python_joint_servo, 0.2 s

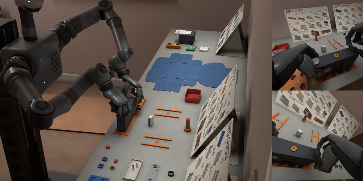R joints 57 57 -66 132 38 -100 104, 508 -105 934, 1 0 -100, 92 -39 0, 7, tips 14 30 107, 25 62 109, 6 45 63, -14 43 56. L joints 101 71 -110 117 -125 24 -77, 516 49 918, -1 -50 -86, -100 3 -1, 34, tips 17 -19 123, 26 -70 124, 6 -70 124, -14 -43 56. Torso joints 612. Base. Camera 929 -1412 1789, -23 85 -47, 97 24 -3
right.servo_j([0.994, 0.993, -1.151, 2.308, 0.657, -1.754, 1.816])
right.gripper.move(0.007)
right.move_thumb(0.014, 0.030, 0.107)
right.move_index(0.025, 0.062, 0.109)
right.move_middle(0.006, 0.045, 0.063)
right.move_ring(-0.014, 0.043, 0.056)
left.servo_j([1.770, 1.238, -1.926, 2.048, -2.182, 0.426, -1.349])
left.gripper.move(0.034)
left.move_thumb(0.017, -0.019, 0.123)
left.move_index(0.026, -0.070, 0.124)
left.move_middle(0.006, -0.070, 0.124)
left.move_ring(-0.014, -0.043, 0.056)
torso.move(0.612)
base.move(0.000, 0.000, 0.000)

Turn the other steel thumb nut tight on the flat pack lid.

right.servo_j([0.995, 0.989, -1.151, 2.301, 0.661, -1.759, 1.819])
right.gripper.move(0.000)
right.move_thumb(0.014, 0.029, 0.107)
right.move_index(0.025, 0.061, 0.109)
right.move_ring(-0.013, 0.043, 0.056)
left.servo_j([1.766, 1.234, -1.926, 2.045, -2.183, 0.427, -1.347])
left.gripper.move(0.019)
left.move_thumb(0.020, -0.051, 0.113)
left.move_index(0.025, -0.055, 0.120)
left.move_middle(0.006, -0.053, 0.118)
left.move_ring(-0.013, -0.043, 0.057)
